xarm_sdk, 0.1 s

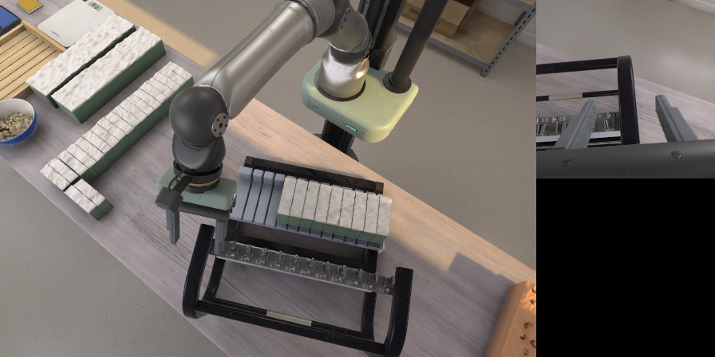R 754 96 325, 47 21 -86, 42 -91 1, 65. Camera 824 291 906, -36 -26 -90, -60 80 1
arm.set_servo_cartesian([754.1, 95.9, 325.2, 179.5, -30.8, 24.8])
arm.set_gripper_position(505)

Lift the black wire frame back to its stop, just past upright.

arm.set_servo_cartesian([734.8, 86.1, 345.8, 179.6, -30.6, 24.8])
